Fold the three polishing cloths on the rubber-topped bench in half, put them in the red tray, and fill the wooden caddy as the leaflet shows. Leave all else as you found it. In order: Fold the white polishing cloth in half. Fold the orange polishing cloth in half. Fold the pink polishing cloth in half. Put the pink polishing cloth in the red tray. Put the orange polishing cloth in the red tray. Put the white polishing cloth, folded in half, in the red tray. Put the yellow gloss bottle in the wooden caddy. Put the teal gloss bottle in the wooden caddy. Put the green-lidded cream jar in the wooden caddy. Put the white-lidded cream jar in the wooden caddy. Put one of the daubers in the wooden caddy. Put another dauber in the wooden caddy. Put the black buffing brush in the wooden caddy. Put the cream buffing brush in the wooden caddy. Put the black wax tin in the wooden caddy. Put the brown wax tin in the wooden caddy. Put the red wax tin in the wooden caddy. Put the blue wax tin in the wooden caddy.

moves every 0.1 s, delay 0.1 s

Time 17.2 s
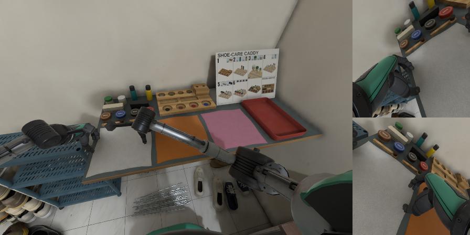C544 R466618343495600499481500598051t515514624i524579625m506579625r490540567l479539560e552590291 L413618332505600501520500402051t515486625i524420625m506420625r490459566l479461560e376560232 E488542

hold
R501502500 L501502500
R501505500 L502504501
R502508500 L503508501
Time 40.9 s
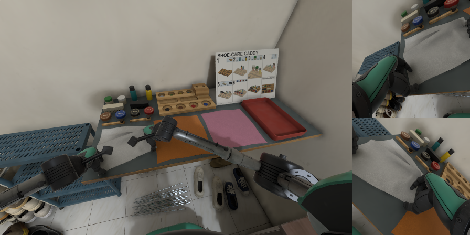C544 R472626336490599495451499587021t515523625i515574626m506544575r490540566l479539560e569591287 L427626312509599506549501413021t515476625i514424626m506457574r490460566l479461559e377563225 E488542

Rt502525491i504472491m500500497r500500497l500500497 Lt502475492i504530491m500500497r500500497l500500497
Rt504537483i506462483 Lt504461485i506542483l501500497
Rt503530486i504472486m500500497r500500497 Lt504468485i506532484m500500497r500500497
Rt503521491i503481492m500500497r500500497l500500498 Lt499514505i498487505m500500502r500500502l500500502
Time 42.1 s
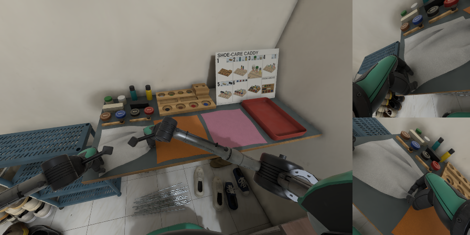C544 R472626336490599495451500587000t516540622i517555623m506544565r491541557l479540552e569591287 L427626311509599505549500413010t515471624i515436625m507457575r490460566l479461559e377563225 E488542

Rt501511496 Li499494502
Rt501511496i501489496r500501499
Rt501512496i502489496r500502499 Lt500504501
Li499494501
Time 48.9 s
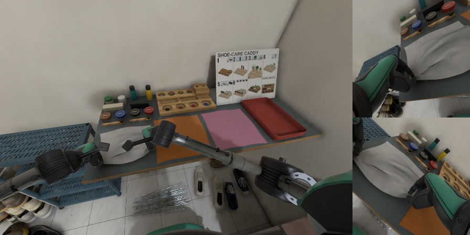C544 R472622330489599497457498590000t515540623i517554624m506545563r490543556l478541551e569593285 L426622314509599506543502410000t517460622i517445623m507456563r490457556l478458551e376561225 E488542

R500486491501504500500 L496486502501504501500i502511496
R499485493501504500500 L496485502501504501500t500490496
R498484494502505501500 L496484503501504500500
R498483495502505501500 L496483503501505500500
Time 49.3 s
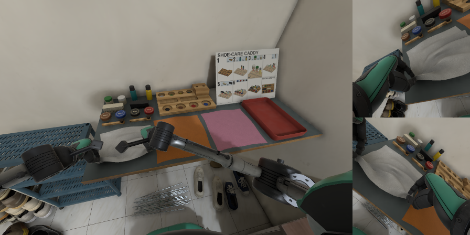C544 R472616326488599500464496593000t515540623i517554624m506545563r490543556l478541551e567594284 L424615315508599507537504407000t516459623i517445623m507456563r490457556l478458551e374556223 E488542

R498482497502504500500 L496484503502505500500t500489496
R498481499502503500500 L497483503502504501500
R498480500502503501500 L497481503503503501500
R498479500502503501500 L497480504503502501500
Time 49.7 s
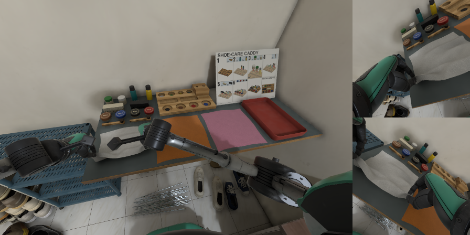C544 R471608325487599503468493595000t515540623i517554624m506545563r490543556l478541551e564593286 L422608317508599510531507405000t516459623i517445623m507456563r490457556l478458551e373552221 E488542

R498478501503503500500 L496480503503502500500
R498476502503502500500e492493510 L496478504503502500500i502512496
R497474503503502501500 L496477505503503501500
R497473504503503501500 L497476506503503501500
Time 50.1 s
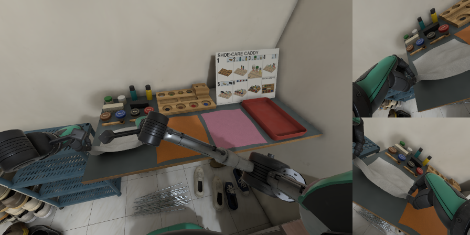C544 R470599326487599508472489595000t515540623i517554624m506545563r490543556l478541551e561591289 L421600318507599514528511405000t517460623i517446624m507456563r490457556l478458551e372548220 E488542

R497472504503503501500 L497476506503503501500t500488495
R497471505503503500500 L497474505503503501500t500487495i502512495
R497469507503502500500 L497473505503503501500
R497468508503502501500 L497472506503502500500
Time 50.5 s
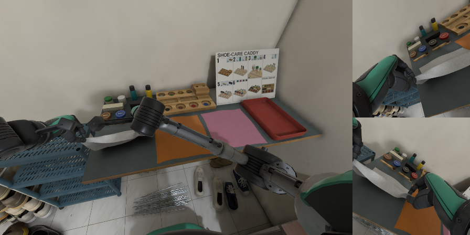C544 R469587328486598512476485596000t515540623i517554624m506545563r490543556l478541551e555588293 L420590321506598518524516404000t517460623i517446624m507456563r490457556l478458551e372545219 E488542

R497467509503503501500e487485514 L497472507503502500500
R497467510503503501500e490478519 L497471507503503501500
R497468511503503501500e493474521 L498473507502503501500
R497474509e496477517 L498478506502502501500
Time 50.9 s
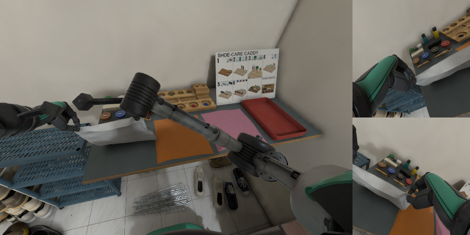C544 R468574332485597517479480596000t515540623i517554624m506545563r490543556l478541551e551580300 L419578323506598521520519404000t517460623i517446624m507456563r490457556l478458551e372543219 E488542

R498482506501501500500e497483511 L499485504
R499491503e499491506
L500498500
hold
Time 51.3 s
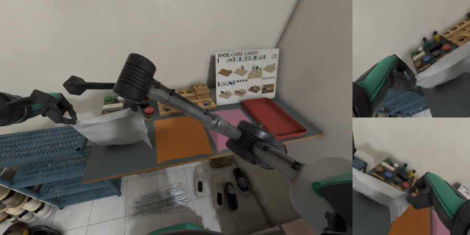C544 R467569334486597518480479596000t515540623i517554624m506545563r490543556l478541551e550576303 L418575324506597522519520404000t517460623i517446624m507456563r490457556l478458551e372543220 E488542

hold
hold
hold
hold
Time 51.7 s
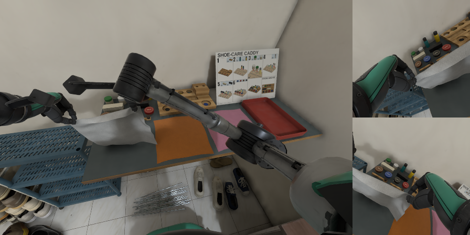C544 R467569334486597518480479596000t515540623i517554624m506545563r490543556l478541551e550576303 L418575324506597522519521404000t517460623i517446624m507456563r490457556l478458551e372543220 E488542

hold
hold
hold
hold
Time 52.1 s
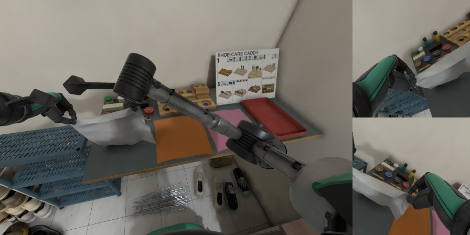C544 R467569334486597518480479596000t515540623i517554624m506545563r490543556l478541551e550576303 L418575324506597522519521404000t517460623i517446624m507456563r490457556l478458551e372543220 E488542

hold
hold
hold
hold
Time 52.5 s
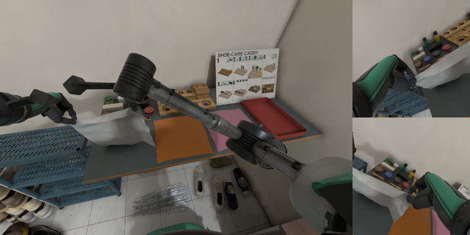C544 R467569334486597518480479596000t515540623i517554624m506545563r490543556l478541551e550576303 L418575324506597522519521404000t517460623i517446624m507456563r490457556l478458551e372543220 E488542

hold
hold
hold
hold
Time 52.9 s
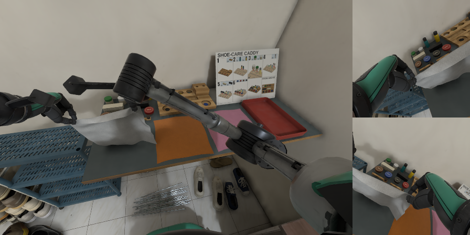C544 R467569334486597518480479596000t515540623i517554624m506545563r490543556l478541551e550576303 L418575324506597522519521404000t517460623i517446624m507456563r490457556l478458551e372543220 E488542

hold
hold
hold
hold
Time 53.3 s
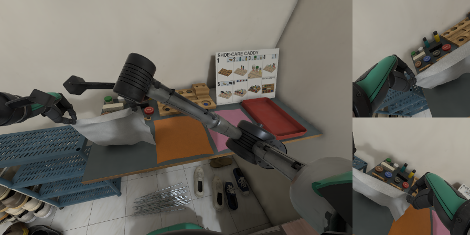C544 R467569334486597518480479596000t515540623i517554624m506545563r490543556l478541551e550576303 L418575324506597522519521404000t517460623i517446624m507456563r490457556l478458551e372543220 E488542

hold
hold
hold
hold
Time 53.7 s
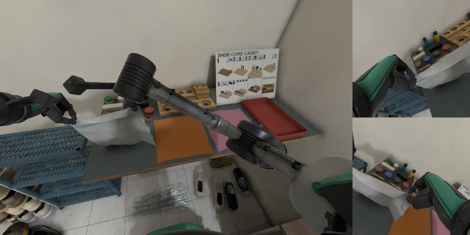C544 R467569334486597518480479596000t515540623i517554624m506545563r490543556l478541551e550576303 L418575324506597522519521404000t517460623i517446624m507456563r490457556l478458551e372543220 E488542

hold
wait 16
R501498498501500500500 L500497498
R501497496502500501500 L501495496499500500500
R502495492503500501500 L502493493497500499500
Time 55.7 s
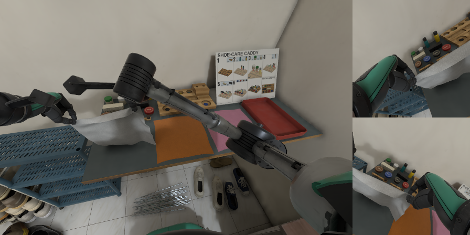C544 R467569334486597519480479596000t515540623i517554624m506545563r490543556l478541551e551576303 L418574324506597522519520404000t517460623i517446624m507456563r490457556l478458551e372542219 E488542

R502494490503500501500 L502492491496500499500
R503493490503500500500 L502490491496500499500
R502493490503500500500 L502490491496500500500
R502493489504500501500 L502490491496500499500
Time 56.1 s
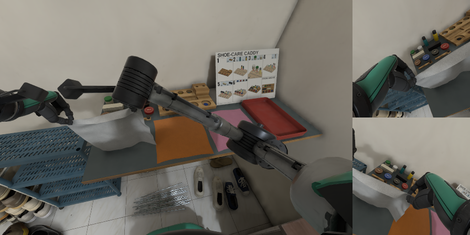C544 R468567330485596523481474595000t515540623i517554624m506545563r490543556l478541551e551576303 L419571321507598517520516403000t517460623i517446624m507456563r490457556l478458551e371541219 E488542

R502493490504500501500 L502491491496501499500
R502495492 L501492492
R501496494502500500500 L501494494498500500500
R501497496 L501497497
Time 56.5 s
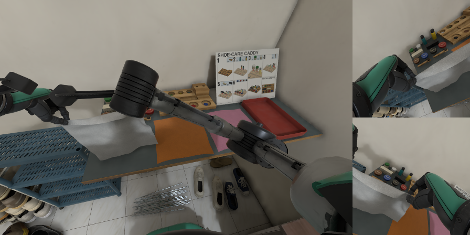C544 R469564327484595527481470594000t515540623i517554624m506545563r490543556l478541551e550575303 L420568317508599513519511403000t517460623i517446624m507456563r490457556l478458551e371540218 E488542

hold
hold
hold
R500500500 L500499500
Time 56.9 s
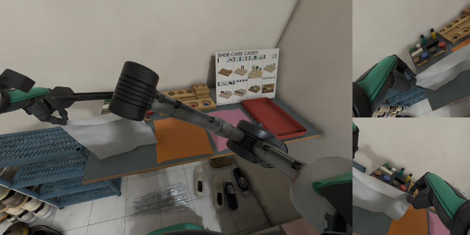C544 R469564326484595528481469593000t515540623i517554624m506545563r490543556l478541551e551575303 L420567317508599512520510403000t517460623i517446624m507456563r490457556l478458551e371540218 E488542

hold
hold
L500500500
hold
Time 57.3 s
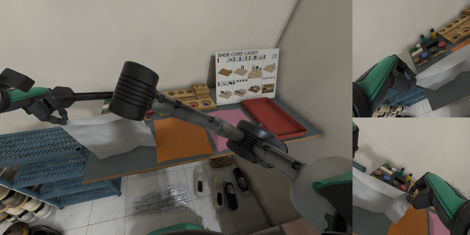C544 R469564326484595528481469593000t515540623i517554624m506545563r490543556l478541551e551575303 L420567317508599512520510403000t517460623i517446624m507456563r490457556l478458551e371540218 E488542

hold
hold
hold
hold
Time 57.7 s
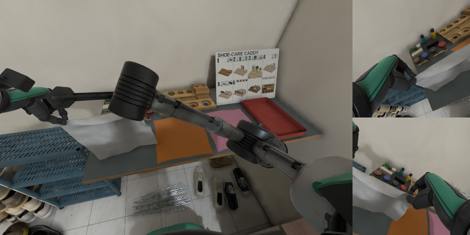C544 R469564326484595528481469593000t515540623i517554624m506545563r490543556l478541551e551575303 L420567317508599512520510403000t517460623i517446624m507456563r490457556l478458551e371540218 E488542

hold
hold
hold
hold
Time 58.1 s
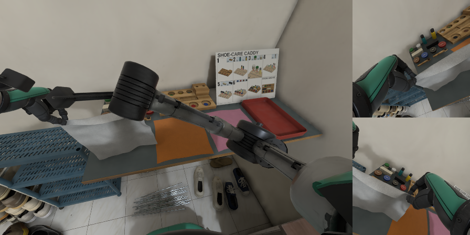C544 R469564326484595528481469593000t515540623i517554624m506545563r490543556l478541551e551575303 L420567317508599512520510403000t517460623i517446624m507456563r490457556l478458551e371540218 E488542

hold
hold
R499503500 L499500500
R499506500499500500500
R498511500498500500500 L498502500501500500500
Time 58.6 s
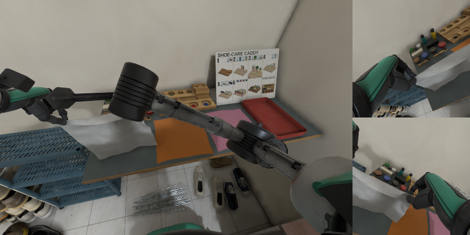C544 R469565326484595528481469593000t515540623i517554624m506545563r490543556l478541551e551575303 L419567317508599512520510403000t517460623i517446624m507456563r490457556l478458551e371540218 E488542

R498513501497500500500 L497503500
R498515501497500499500 L497504500502500500500
R498514502497500499500 L497503501
R498514502497500499500 L498504502502500500500
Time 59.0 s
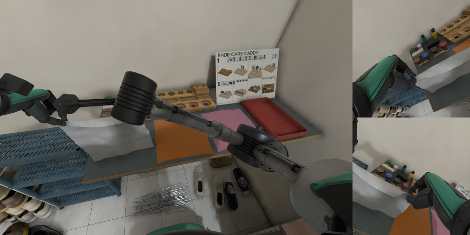C544 R468571326485596524481474594000t515540623i517554624m506545563r490543556l478541551e551578301 L418569317508599514520512403000t517460623i517446624m507456563r490457556l478458551e371539216 E488542

R498513503 L498505503
R499512505498500500500 L498506504501500501500
R499511508498500500500 L498507506501500501500
R498510511498500500500e504499500 L498509510502500500500
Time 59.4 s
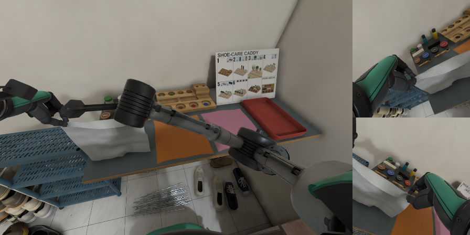C544 R467576328485597521481477595000t515540623i517554624m506545563r490543556l478541551e552580300 L417571319507598516520514403000t517460623i517446624m507456563r490457556l478458551e371539216 E488542

R497509514 L498510514502500500500
R497509516499500500500 L497510516502500500500
R497510516498500500500 L497511516
R497510516 L497512515502500501500
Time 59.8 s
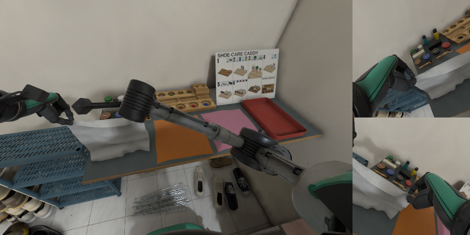C544 R466580334485597518480479596000t515540623i517554624m506545563r490543556l478541551e554580300 L416575325507598518520516403000t517460623i517446624m507456563r490457556l478458551e372543220 E488542

R496510515 L497512515
R497511515 L497511515
R497512515 L497511515
R497513515 L497513515501500500500
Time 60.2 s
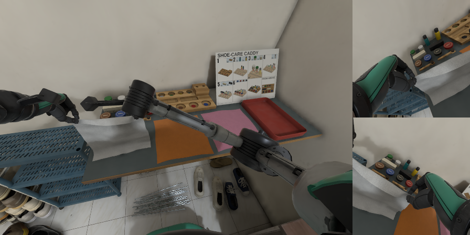C544 R465585341485597518480479596000t515540623i517554624m506545563r490543556l478541551e554580300 L415580331507598519519517403000t517460623i517446624m507456563r490457556l478458551e373548225 E488542

R497513515 L497513515e502507509
R497513515 L497513515
R497513516 L497512515
R497514516 L497514515501500500500
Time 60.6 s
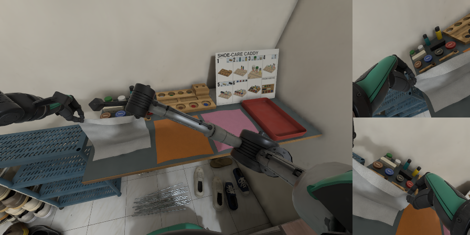C544 R463590347485597518480479596000t515540623i517554624m506545563r490543556l478541551e554581299 L414586337507598520519518404000t517460623i517446624m507456563r490457556l478458551e374552229 E488542

R497514516 L497514516
R497514516 L497515516
R497515516 L496515516501500501500
R497515516 L496516517
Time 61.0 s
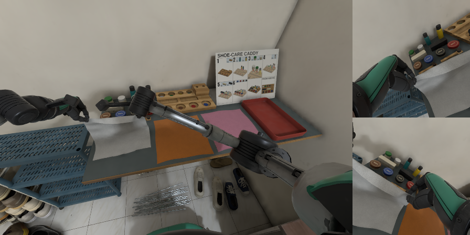C544 R462595353485597518480479596000t515540623i517554624m506545563r490543556l478541551e553581299 L413591343507598520519518404000t517460623i517446624m507456563r490457556l478458551e375555232 E488542

R497516516 L497516517501500500500
R497516517e497498502 L497516517501499500500
R497516517 L497516516
R497512515 L497513514
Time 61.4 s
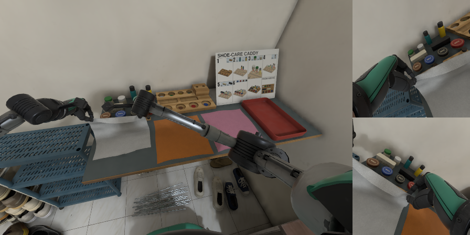C544 R461602359485597518480480596000t515540623i517554624m506545563r490543556l478541551e552581299 L411598350506598521519520404000t517460623i517446624m507456563r490457556l478458551e378559237 E488542

R498509510 L498510510501500500500
R499504505 L499505505
L500502501
hold
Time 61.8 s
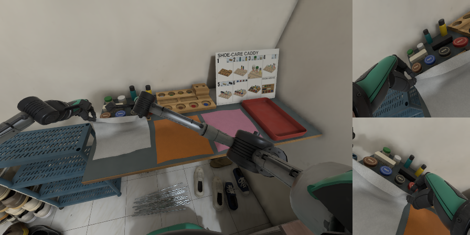C544 R460605363485597518480479596000t515540623i517554624m506545563r490543556l478541551e551581299 L411601353506597522519520404000t517460623i517446624m507456563r490457556l478458551e379562240 E488542

hold
R500500500
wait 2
R501502497 L501502496
R501504493 L502504492
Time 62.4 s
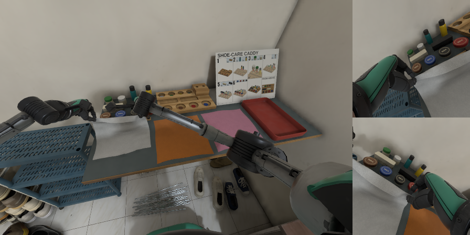C544 R460605363485597518480479596000t515540623i517554624m506545563r490543556l478541551e551581299 L411601353506597522520520404000t517460623i517446624m507456563r490457556l478458551e379562240 E488542

R502507489 L503508487
R503508487 L504510483
R504510486 L504512481
R504510486 L504512482
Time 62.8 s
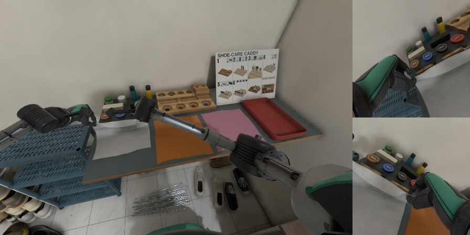C544 R461609358485597518481479596000t515540623i517554624m506545563r490543556l478541551e553584297 L412605347506597522520521404000t517460623i517446624m507456563r490457556l478458551e378562235 E488542

R503510487 L504512483
R503509487 L504512484
R503509487499500499500 L504512484
R503509488 L503511485499500500500
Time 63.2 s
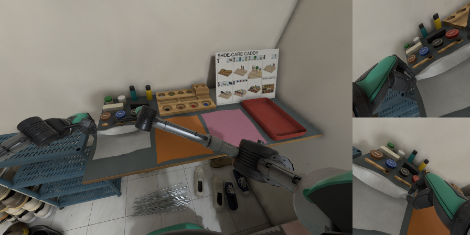C544 R462613353485597518481479596000t515540623i517554624m506545563r490543556l478541551e555586294 L413610340506597522520521404000t517460623i517446624m507456563r490457556l478458551e377561230 E488542

R503509489498499499500 L504511485498499499500
R503509489497499500500 L504511486497499499500
R503508490497499500500e506501499 L503511487497499499500e498496496
R503509490497499499500 L503511487497499500500
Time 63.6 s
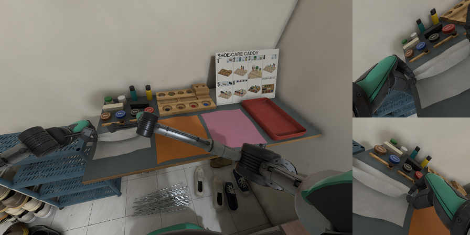C544 R464616349486598515479482596000t515540623i517554624m506545563r490543556l478541551e557588293 L415615335507598519521517404000t517460623i517446624m507456563r490457556l478458551e376560227 E488542

R502508491497498499500 L503510488497499500500
R502509490496498499500 L503510488496499499500
R503508491 L502510488497499499500
R503508491497499499500 L503510488497498499500
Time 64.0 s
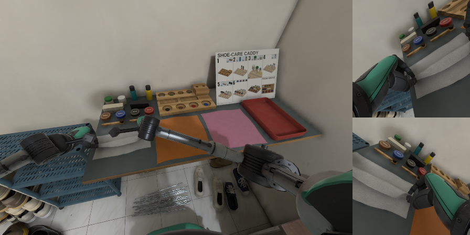C544 R464620345487599510477487596000t515540623i517554624m506545563r490543556l478541551e559589292 L416619330507599515522513403000t517460623i517446624m507456563r490457556l478458551e375559225 E488542

R502508492497499499500 L503510489497498500500
R502508492497498499500 L503510490497499500500
R502507493497499500500 L503508492498499499500
R501504495498499500500 L502505494498499499500
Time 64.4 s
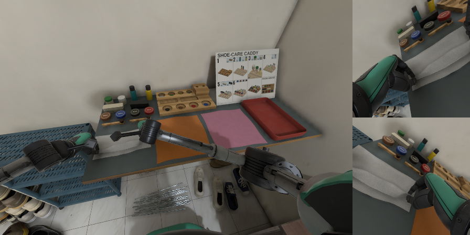C544 R465623341488599506475491596000t515540623i517554624m506545563r490543556l478541551e560590291 L417623326508599512525510404000t517460623i517446624m507456563r490457556l478458551e375560224 E488542

L501503497
hold
R501500500
hold
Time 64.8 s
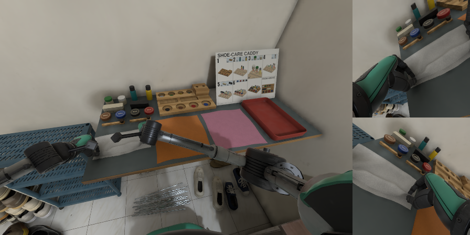C544 R465624341487599506475491596000t515540623i517554624m506545563r490543556l478541551e560590291 L417624325508599511525508404000t517460623i517446624m507456563r490457556l478458551e375560224 E488542

hold
R500500500
hold
R500500499 L500500499
R501501497 L500501497
R502502495 L501501496
R502502494 L501501496
R502501496 L501501497
